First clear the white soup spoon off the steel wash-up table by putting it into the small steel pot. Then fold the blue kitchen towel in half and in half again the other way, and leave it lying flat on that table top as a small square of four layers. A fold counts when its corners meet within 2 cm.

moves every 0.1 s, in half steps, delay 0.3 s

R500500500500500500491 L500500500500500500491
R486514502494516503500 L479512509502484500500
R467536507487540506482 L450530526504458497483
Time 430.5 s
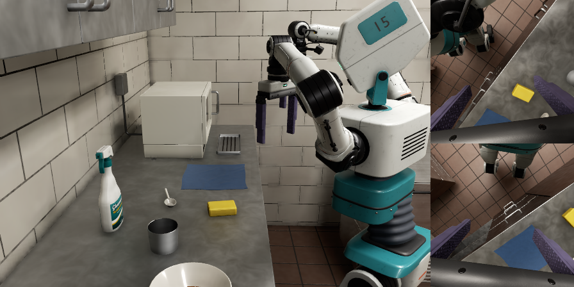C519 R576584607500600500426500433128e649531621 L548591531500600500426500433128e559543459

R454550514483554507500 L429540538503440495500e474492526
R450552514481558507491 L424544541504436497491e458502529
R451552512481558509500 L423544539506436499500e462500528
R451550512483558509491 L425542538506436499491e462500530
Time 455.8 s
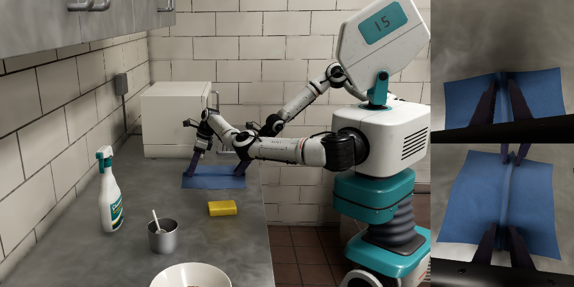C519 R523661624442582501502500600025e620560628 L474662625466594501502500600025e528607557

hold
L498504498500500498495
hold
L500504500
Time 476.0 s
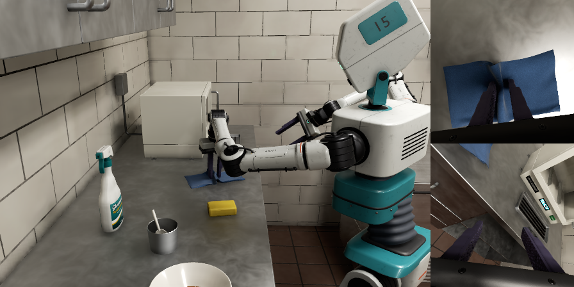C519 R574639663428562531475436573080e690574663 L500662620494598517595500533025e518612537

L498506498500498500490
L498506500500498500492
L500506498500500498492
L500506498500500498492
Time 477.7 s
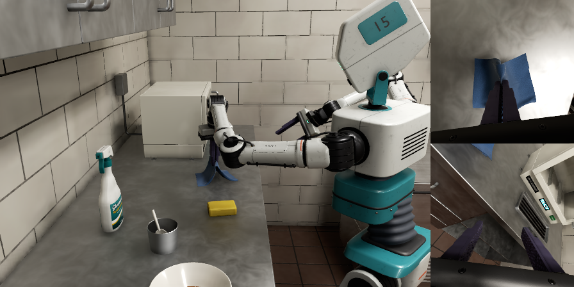C519 R574639663428563531475436573080e690574663 L500644620496598518594497534003e517602539

L495468497510460486500
L495486497510456486500
L495496497510454488500
L495500497510454488500e493524479
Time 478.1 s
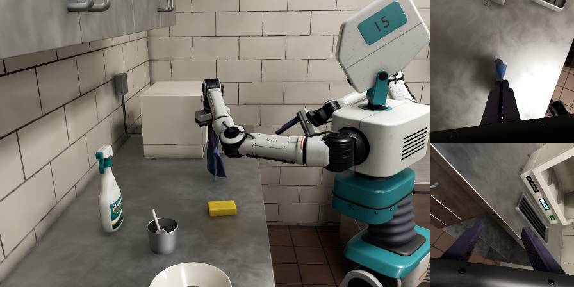C519 R574639663428562531475436573080e690574663 L500631620502598522586487549003e517597539

L495500497510458488500
L498500498505472491500
hold
hold
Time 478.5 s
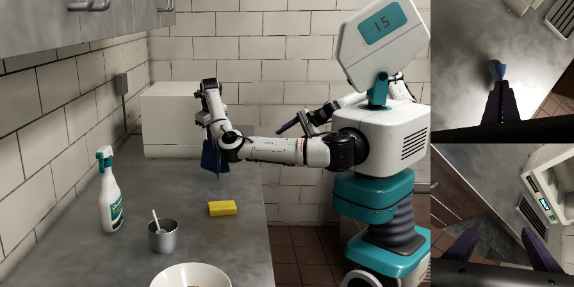C519 R574639663428563531475436573080e690574663 L499629619502595531563475574003e515602534

hold
hold
hold
hold
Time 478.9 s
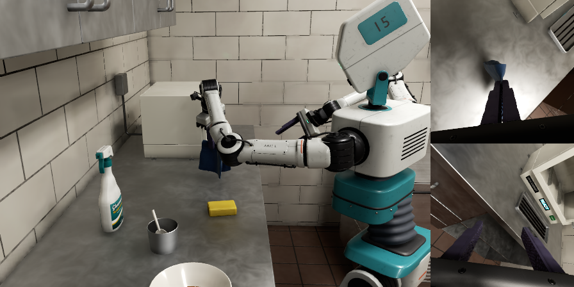C519 R574639663428563531475436573080e690574663 L498629619502595532556473578003e515602534

hold
hold
hold
hold
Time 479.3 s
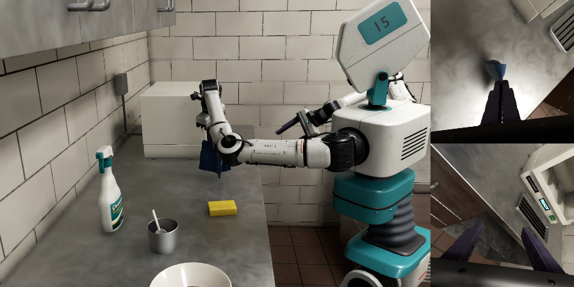C519 R574639663428563531475436573080e690574663 L498629619502595532556473578003e515602534

hold
hold
hold
hold
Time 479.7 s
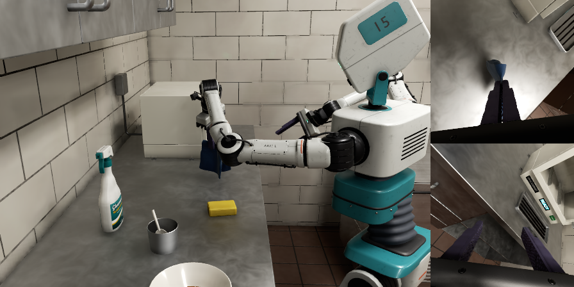C519 R574639663428563531475436573080e690574663 L498629619502595532556473578003e515602534

hold
hold
hold
hold
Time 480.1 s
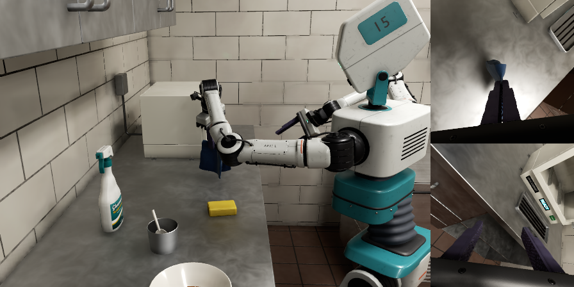C519 R574639663428563531475436573080e690574663 L498629619502595532556473578003e515602534

hold
hold
L492512491516500489500
L487524482531500479500
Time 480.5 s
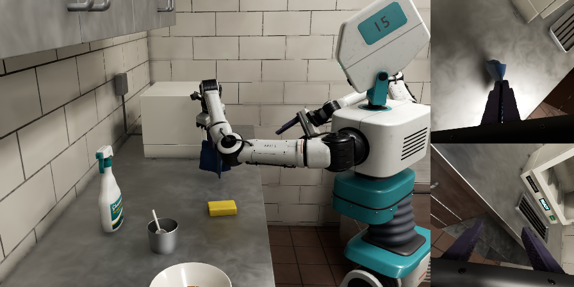C519 R574639663428563531475436573080e690574663 L498629619502595532556473578003e515602534

L479530473536500474500
L477528469533500476500
L476530467527500479500
L474532466522500484500
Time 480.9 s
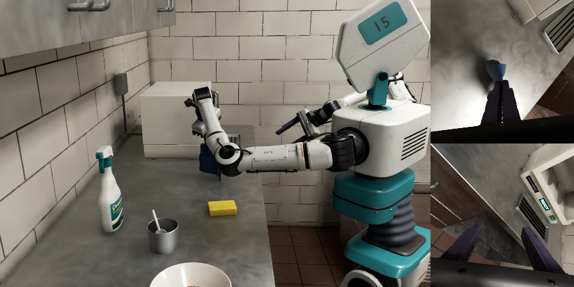C519 R574639663428563531475436573080e690574663 L496634615514587548552452571003e513611522

L474536464518500487500
L476538463514500488500
L476540465513500490500
L474542466513498492500
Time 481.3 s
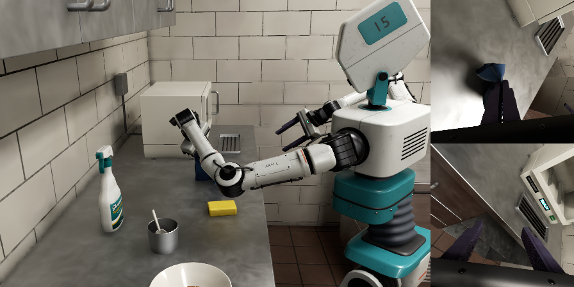C519 R574639663428563531475436573080e690574663 L490641608524574563544434561003e514619509

L474542466511500492500
L474540466509500492500
L476536467507500493500
L476532467507500495500
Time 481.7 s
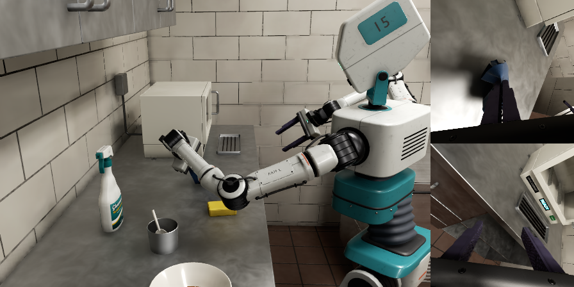C519 R574639663428563531475436573080e690574663 L485650600529566569539426555003e516624501

L476530465508500497500
L479528469505500495500
L487516480
hold
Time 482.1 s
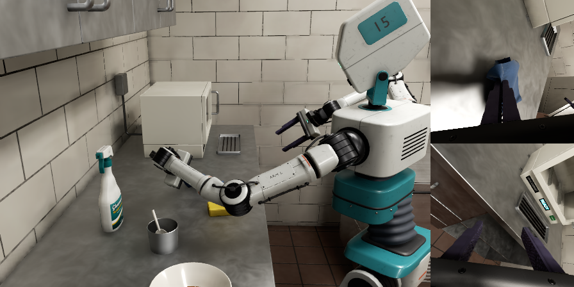C519 R574639663428563531475436573080e690574663 L480657593531561573536421550003e518626498

L500500500
hold
hold
R477506485479504497500
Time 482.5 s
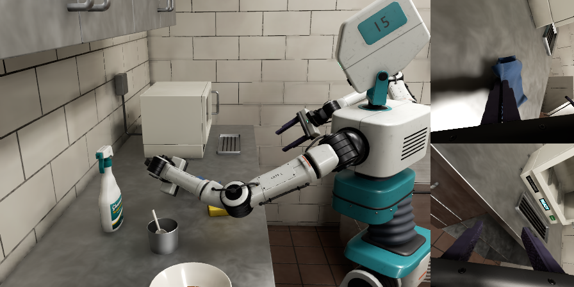C519 R574639663428562531475436573080e690574663 L478659590532560573535420549003e518627498

R457510471457510495497
R446508464449510496500 L498502500502500500500
R448508464449510496500
R448506464449510496500e449496500
R447506462449510498500e450508502
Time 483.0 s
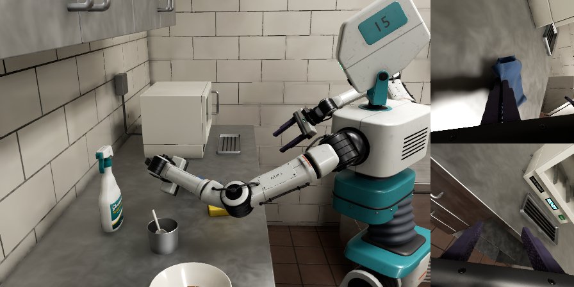C519 R568641659431570521478453585080e682571663 L478659590532560573535420549003e518627498

R445504462449510498496 L500500500
R448504464449510496494
R447504462449510496500
R447502462449510498500
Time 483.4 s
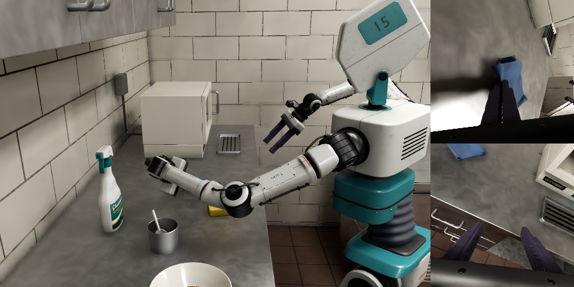C519 R556642651434575497484489598073e671573664 L478659590532559574535420549003e518627498

R448502464449512498500
R448502464449512496497
R446500464449510496500
R446500466449510498500
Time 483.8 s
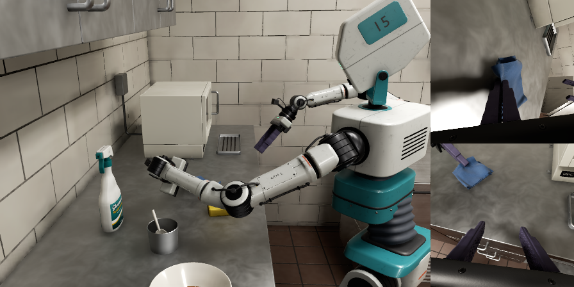C519 R544643643435571474492528596071e661584665 L478659590532559574535420549003e518627498

R446500466449512498500
R446498466449512496496
R446498466451510496500
R444498468451510498500
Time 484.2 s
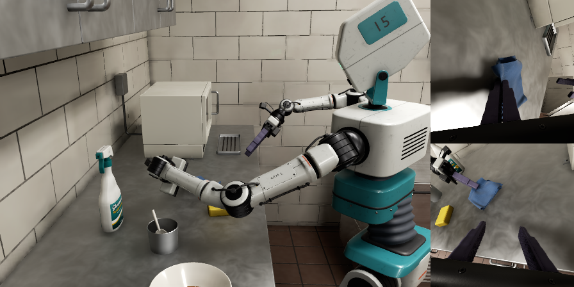C519 R532643635434559453500563578068e650597662 L478659590532559574535420549003e518627498

R445496470449512498500
R445496470449512496496
R445496470449512496500
R449498472453510497500
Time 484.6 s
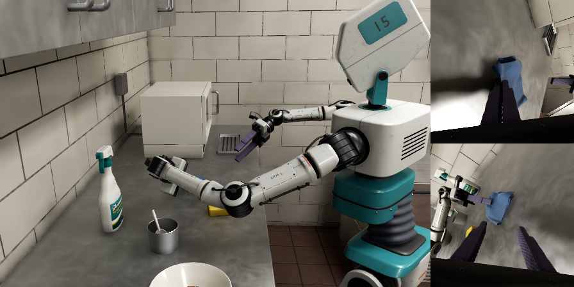C519 R520642628431539439508588548064e639609655 L478659590532559574535420549003e518627498

R469498485471506499500
R489498496
hold
hold
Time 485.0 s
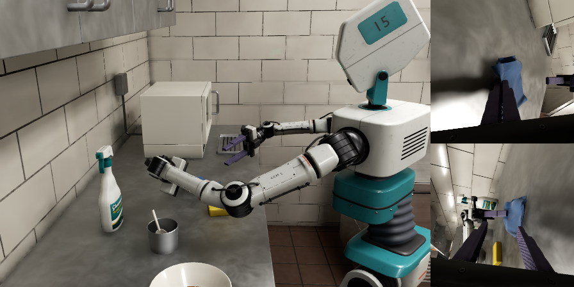C519 R509642622428518433513598513060e629618646 L478659590532559574535420549003e518627498

L500500500500500500512
hold
R500500500
hold
hold
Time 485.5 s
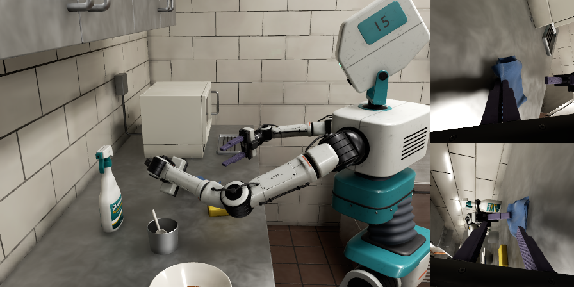C519 R508641622427517434513598512060e629618646 L478659590532559574535420549003e518627498

hold
L497500496
L487492484
L477482469
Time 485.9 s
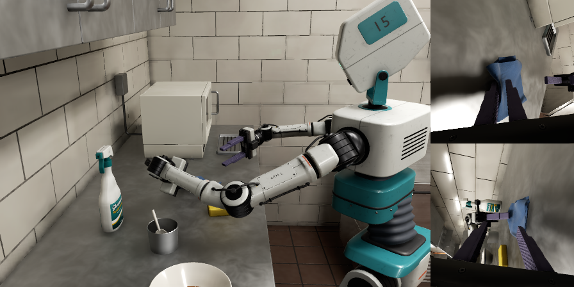C519 R508641622427517434513598512060e629618646 L478659590532559574535420549015e518627498

L474472464496500503500
L476462465491500506500
L481440473482500513500
L491418479471500519540
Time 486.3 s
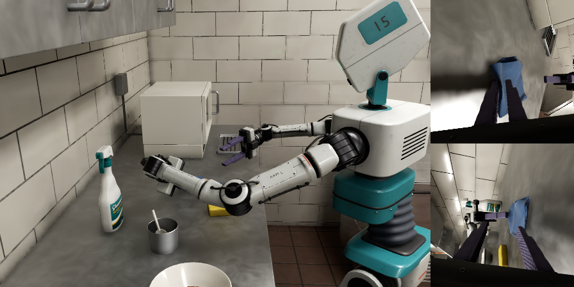C519 R508641622427517434513598512060e629618646 L474655585532560573536421549015e517624497

L509406491461502521540
L524404500455502521540e479438548
L532416507455502520540e483436559
L530430507460502517540e489432555
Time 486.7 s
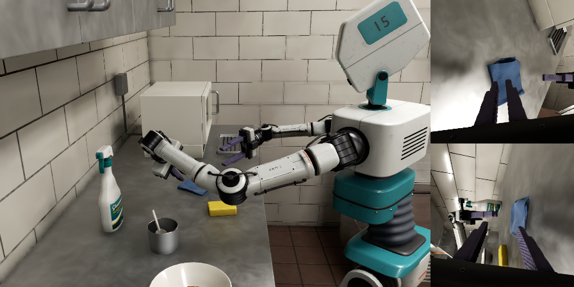C519 R508641622427517434513598512060e629618646 L472639580524577559545437564015e513612498

L519460503477502510540
L506488501492502503540
L500502500500500500540
L500500500502500500533
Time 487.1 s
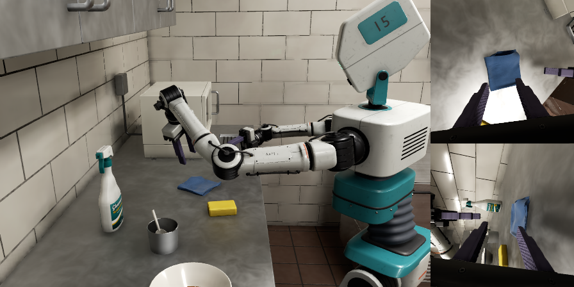C519 R509641622427517434513599512060e629618646 L478624581513593535552463577076e511600508

L500500500
hold
hold
hold
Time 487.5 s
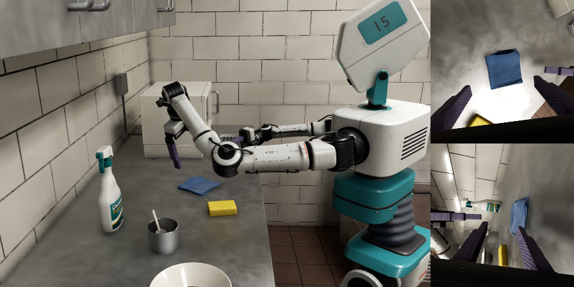C519 R509641622427517434513598512060e629618646 L478624581513593535552463577128e511600508

hold
R521482507500500500521
R543464515500500500540
R558452523500500500540
R562450520500500500540
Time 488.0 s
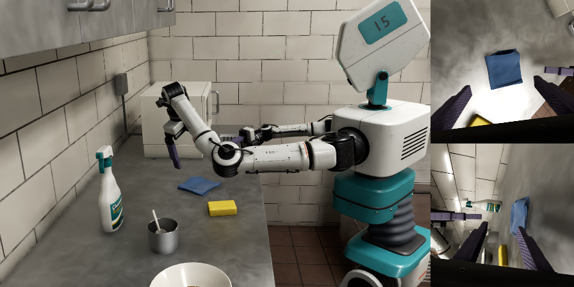C519 R509641622427517434513598512060e631617648 L478624581513593535552463577128e511600508

R558452519500500500532 L500500500
R549458516
R530476507
hold
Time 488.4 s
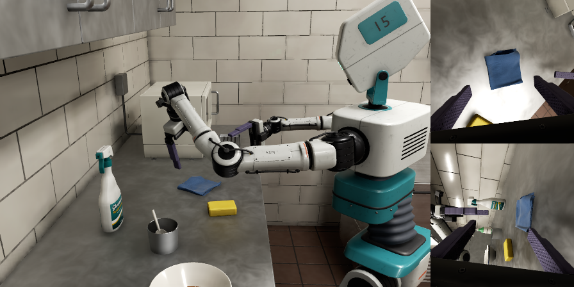C519 R521631626427518434513598512125e646613659 L478624581513593535552463577128e511600508

hold
hold
R500500502
hold
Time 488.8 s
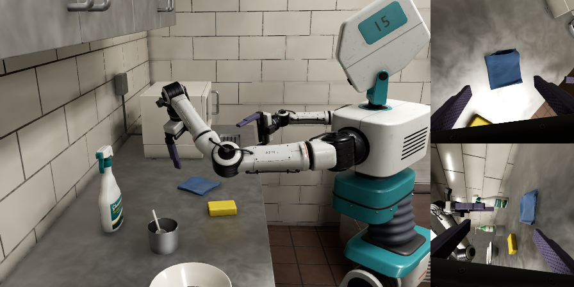C519 R526626628427518434513598512128e650611660 L478624581513593535552463577128e511600508

hold
hold
hold
hold
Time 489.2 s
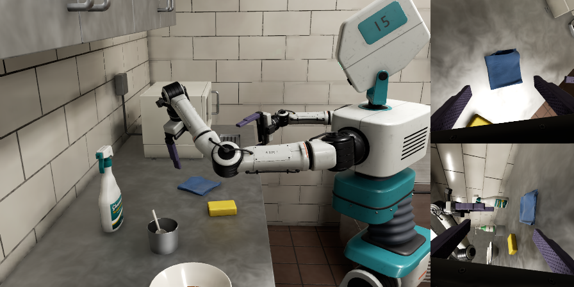C519 R526626628427517434513598512128e650611660 L478624581513593535552463577128e511600508

hold
hold
hold
hold
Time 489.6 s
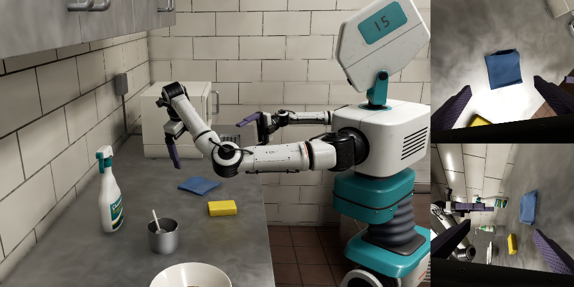C519 R526626628427517434513598512128e650611660 L478624581513593535552463577128e511600508

hold
hold
hold
hold
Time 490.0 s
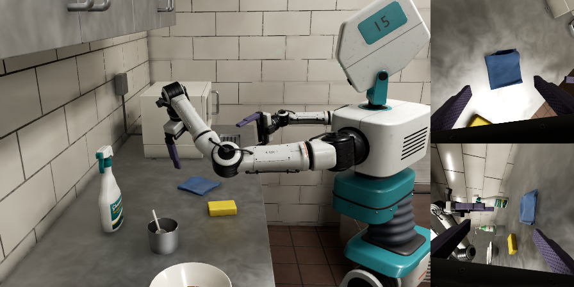C519 R526626628427517434513598512128e650611660 L478624581513593535552463577128e511600508

done
